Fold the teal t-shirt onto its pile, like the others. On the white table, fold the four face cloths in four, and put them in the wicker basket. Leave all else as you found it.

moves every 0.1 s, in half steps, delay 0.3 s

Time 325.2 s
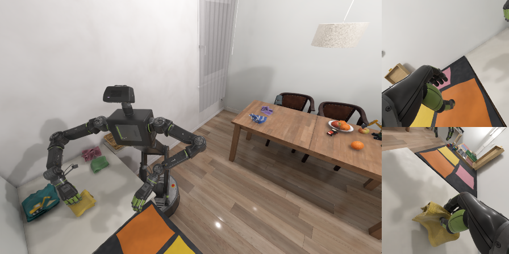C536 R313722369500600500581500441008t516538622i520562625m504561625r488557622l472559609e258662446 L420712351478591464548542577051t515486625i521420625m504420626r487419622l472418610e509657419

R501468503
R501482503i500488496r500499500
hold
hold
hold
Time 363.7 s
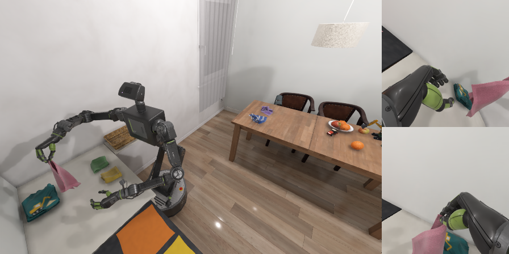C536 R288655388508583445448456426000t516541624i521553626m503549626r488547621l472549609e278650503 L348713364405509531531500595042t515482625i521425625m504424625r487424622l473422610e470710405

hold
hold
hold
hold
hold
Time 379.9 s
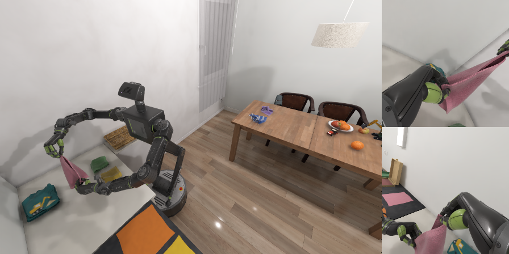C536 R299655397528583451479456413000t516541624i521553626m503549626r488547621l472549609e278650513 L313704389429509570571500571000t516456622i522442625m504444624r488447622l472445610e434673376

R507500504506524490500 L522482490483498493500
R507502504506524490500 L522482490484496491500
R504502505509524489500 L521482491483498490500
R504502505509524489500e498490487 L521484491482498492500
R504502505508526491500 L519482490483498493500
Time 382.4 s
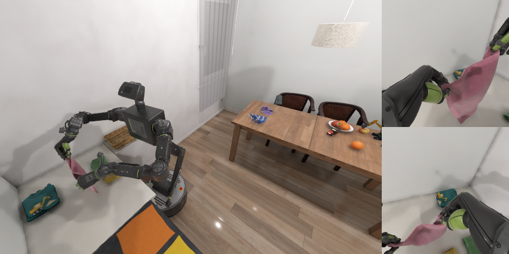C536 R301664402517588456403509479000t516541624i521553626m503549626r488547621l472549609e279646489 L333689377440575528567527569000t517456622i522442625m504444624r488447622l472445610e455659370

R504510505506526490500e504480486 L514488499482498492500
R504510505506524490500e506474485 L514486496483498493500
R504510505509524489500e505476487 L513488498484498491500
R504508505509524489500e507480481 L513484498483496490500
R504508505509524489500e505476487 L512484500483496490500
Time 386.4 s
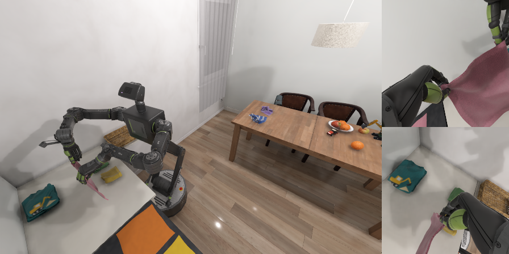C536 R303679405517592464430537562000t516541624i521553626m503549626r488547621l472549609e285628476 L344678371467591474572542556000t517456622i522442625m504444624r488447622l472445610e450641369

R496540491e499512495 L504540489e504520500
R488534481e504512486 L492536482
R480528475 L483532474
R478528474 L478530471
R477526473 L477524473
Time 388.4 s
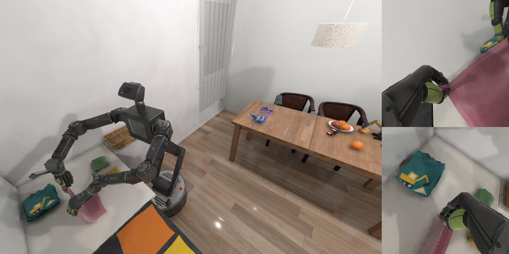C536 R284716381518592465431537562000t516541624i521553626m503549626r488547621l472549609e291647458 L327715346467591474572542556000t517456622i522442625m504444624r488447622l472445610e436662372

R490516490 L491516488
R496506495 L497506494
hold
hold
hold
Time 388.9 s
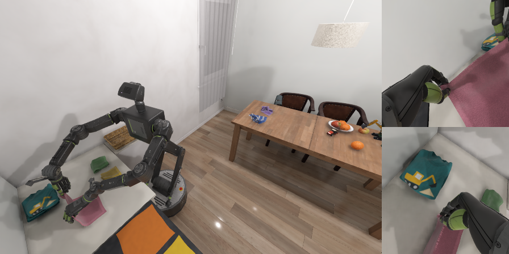C536 R280723376518592465431537562000t516541624i521553626m503549626r488547621l472549609e296652452 L322723341467591474572542556000t517456622i522442625m504444624r488447622l472445610e430666375

L503498502
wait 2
R509498508 L508500507
R514502515 L514502512499500502500
R521506524 L520506521498500503500
R527508529 L526510527498500503500
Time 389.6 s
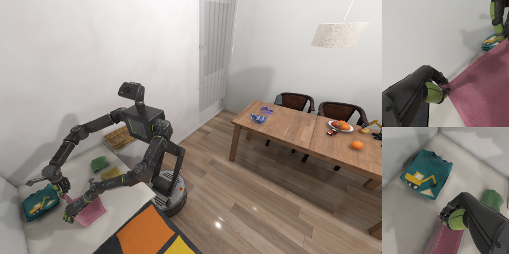C536 R280723376518592464431537562000t516541624i521553626m503549626r488547621l472549609e296652452 L322723341467591474571542556000t517456622i522442625m504444624r488447622l472445610e430667375

R530508531e487496515 L528510528498500503500
R529508530 L528510528496500502500e528516500
R529510530 L528512528496500502500e525516501
R529512530 L526514527498500503500e526520503
R527516529 L524518526497500505500e522524506
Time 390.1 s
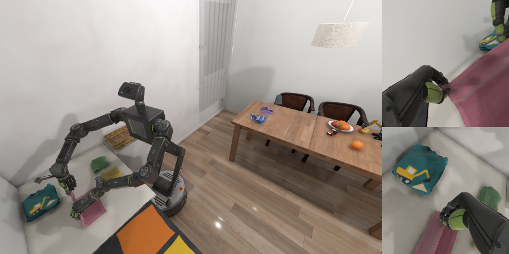C536 R286725382517592464431537562000t516541624i521553626m503549626r488547621l472549609e292652457 L328725347464589472570545555000t517456622i522442625m504444624r488447622l472445610e436671375

R526518527 L523520525497500505500e521526508
R526522527 L523522525498502503500
R526522527 L524522523498500503500
R526520527 L524522523495500504500
R523520527 L523522525495500504500
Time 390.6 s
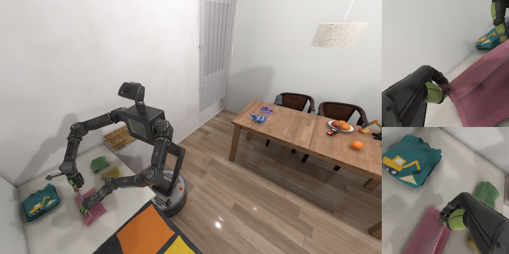C536 R293730390517592464431537562000t516541624i521553626m503549626r488547621l472549609e289652462 L334730353461587470568549554000t517456622i522442625m504444624r488447622l472445610e443677376

R524522526 L524522523497500505500
R524524526 L522524522497500505500
R524526523 L521528519497500505500
R522528522 L519528518496500502500e511520513
R518528520 L516530516496500502500e507518511
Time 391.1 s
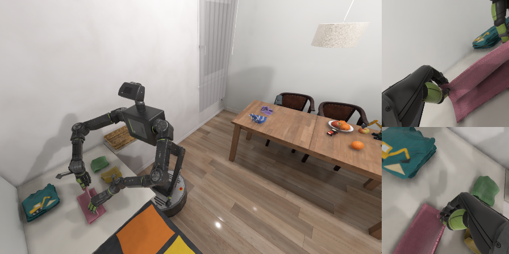C536 R299737397517592464431537562000t516541624i521553626m503549626r488547621l472549609e288655465 L339736359458584467566554552000t517456622i522442625m504444624r488447622l472445610e449685379

R518528517 L513530514498500503500
R512526511 L508526509
R506518506e506504490 L505518503
R502510504e504500493
R502502501 L502502501
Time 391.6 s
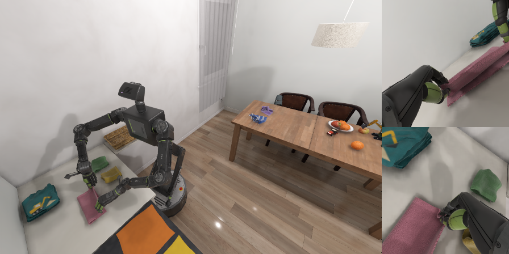C536 R304745402518592464431537562000t516541624i521553626m503549626r488547621l472549609e288660466 L343745363455582465565557551000t517456622i522442625m504444624r488447622l472445610e453691383

hold
R501498503
hold
hold
hold
L500498500
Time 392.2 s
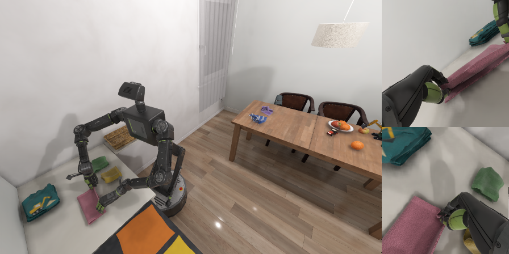C536 R304747402518592464431537562000t516541624i521553626m503549626r488547621l472549609e288660466 L343747363455582465565557551000t517456622i522442625m504444624r488447622l472445610e453693384

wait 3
R501496503t502519492i499488495m502494497r500501500l500501500 L498494499t500487495i499511497
Rt501510496i500494497m501499498r500505500l500505500 L498492496t499498498i499505498m500498500r500496500l500496500
R499494502t499493499i500508499m501512499r500513500l500515500 L498492496t499511502i499497500m500493501r500491500l500494500
R498494503t499495500i500504499m500508499r500508500l500509500 L497494498t498513502i499496500l499492500
R498494503t499482500i499516499m501520500r500516500l500514500 L495492497t499522502i500487500m500487501r500491499l499488500
R501494503t499484501r500510500 L495492497t499515501i500490500m500491500r500490500l499489500
R501494503t500489500i500510500m500510500r500510500l500508500 L498494499t500508500l501492500
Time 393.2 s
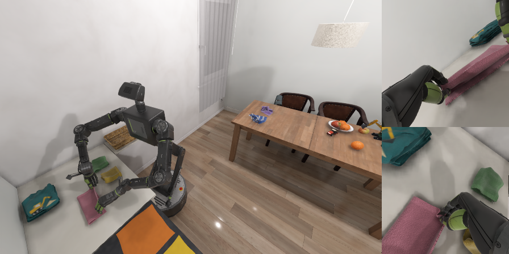C536 R304747402518592464431537562000t516541624i522555626m504552625r488552621l472554610e288660466 L343746362455582465565557551001t516458622i521441625m504442624r488443622l472441610e452692384

Rr500506500l501507500
hold
hold
hold
Rt500499500i500501500m500501500r500502500l500502500 Lr500499500l500499500
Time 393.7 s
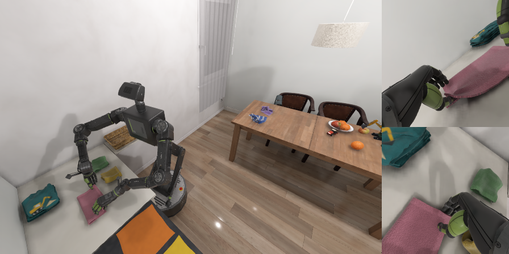C536 R304746403518592464431537562032t515524624i521570625m504570625r488568621l472569610e287660467 L342745362455582465565557551032t515477624i521430625m504430625r488430622l472428610e451692383

R498492503 L509496505
R494482506t500496500i500504500m500504500r500504500l500504500 L518496513t500501500i500498500m500498500r500498500l500498500
R490472510 L528496519
R489466512502500501500t500495500i500505500m500505500r500505500l500504500 L535494520t500502500i500498500m500498500r500498500l500498500
R491466508505498503500m500503500r500503500 L537490519t500502500e532492497
R495470501508494502500t500496500i500504500m500503500r500504500l500503500 L536484514t500502500i500498500m500498500r500498500l500498500e531488495
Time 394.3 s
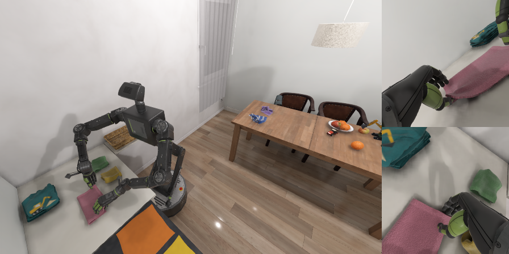C536 R303744403518592464431537562035t515522624i521571625m504572625r488572621l473575610e287659468 L343745363455582465565557551032t515477624i521429625m504429625r488429622l472427610e453692383

R496472495511492502500r500502500 L534476508t500502500e532484493
R497474494511492502500t500497500i500503500m500503500r500503500l500503500 L533472507t500502500i500498500m500498500r500498500l501498500e532482493
R498472492512490503500 L532468505
R497474494511490504500t500498500i500502500m500502500r500502500l500503499 L532470505t500502500i500499500
R498478496508494502500 L526476503
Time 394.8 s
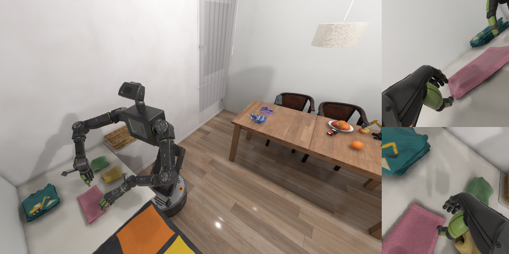C536 R300737404517594470428533561046t515516624i521578625m504577625r488578621l473580610e286655469 L352742367455582465565557551038t515479624i521426625m504426625r487426622l472424610e462690383

R499484497506496501500m500501500 L519482504
R500490500 L510488503
hold
hold
hold
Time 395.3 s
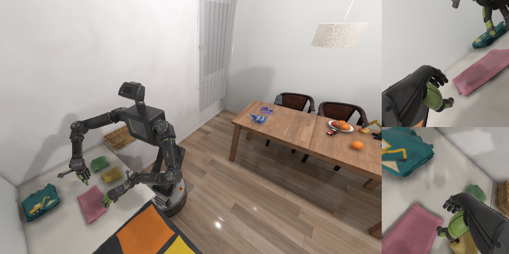C536 R299731403517596480423526558051t515514624i521580625m504580625r487580621l473583609e287652465 L359735368455582465565557551041t515482624i521425625m504425625r487425622l473423610e469686382

hold
hold
R501500503
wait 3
B501499505
B504498518
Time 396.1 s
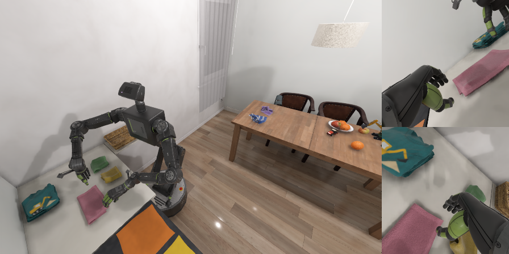C536 R299731403517596480423526558051t515514624i521580625m504580625r487580621l472583609e288651465 L360735368455582465565557551041t515482624i521425625m504425625r487425622l473423610e470685382

B509496536
B513495551
B515494560
B515494561
B514494554
B510496541
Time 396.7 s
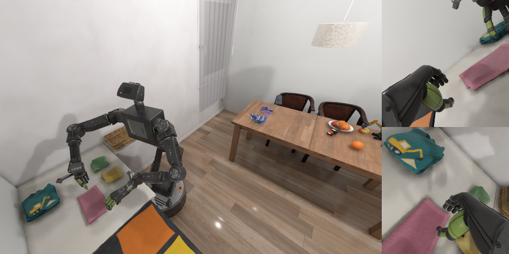C536 R305731391519596482418526551051t515514624i521580625m504580625r487580621l472583609e287652451 L368735362459582461560557556041t515482624i521425625m504425625r487425622l473423610e476685386

B505498523
hold
hold
hold
hold
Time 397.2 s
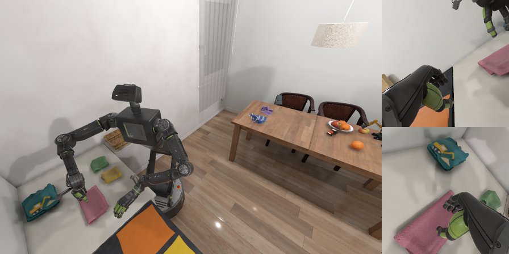C536 R317731370522597486410526536051t515514624i521580625m504580625r488580621l472583609e289651426 L385735351466582454549557566041t515482624i521425625m504425625r487425622l473423610e487685394

hold
hold
hold
hold
R503506506504510505500t500497500i500503500m500502500r500503500l500502500 L503490499501500498500i500499500m500499500r500499500l500499499
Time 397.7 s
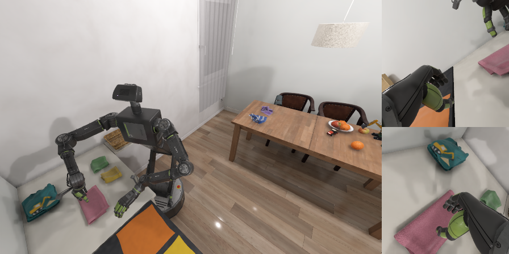C536 R317731370522596485410526536051t515514624i521580625m504580625r488580621l472583609e290652427 L385735352466582454549557566041t515482624i521425625m504425625r487425622l473423610e487685394

R504516509510520510500t500495500i500505500m500505500r500505500l501502501 L506480497504500498500t500501500i500498500m500498500r500498500l500498499
R506522510514522512500l501501501 L508470493505500496500
R506520510513522514500t500495500i500504500m500505500r500505500l500504500 L508464493507500495500t500502500i500498500m500498500r500498500l500497500
R505520512513524514500i500503500l500502500 L509460492507500495500
R505520512511524513500t501495500i500504500m500504500r500504500l499506499 L511460493507500495500t501503500i500498500m500498500r500498500l500498500
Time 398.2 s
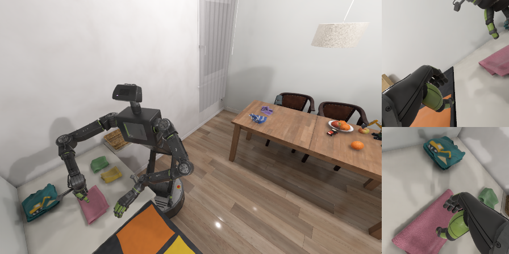C536 R317733371518598487412521543056t515512624i521583625m504582625r487583621l473585609e292653424 L385733351467583455550556567042t515482624i521424625m504424625r487424622l473422609e488684394

R503520511512524511500r500503500 L511460493506500494500
R503520511512522511500l500503499 L509458492506500494500t500502500i500498500m500498500r500498500l500498500
R503522506507514508500 L509460492507500495500e505454484
R501526503 L509462492507500495500t500502500m500498500r500498500e504456486
R499528502500500500500 L508468493505500496500t500501500i500499500
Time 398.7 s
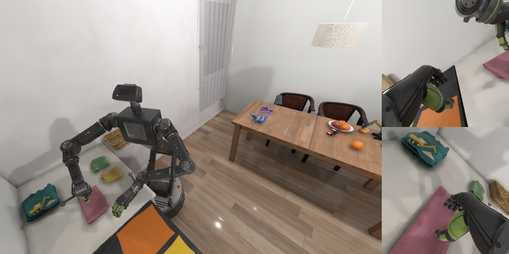C536 R318739374504600497422505563068t515505624i521588625m504589625r487589621l472591609e301659418 L388724349471587461552549570048t515485624i521422625m504422625r487421622l473419609e490675390

R500526504 L504476498504500498500
R499520502 L502486501
R499514502 L500492500501500498500
R499512502
R501510503
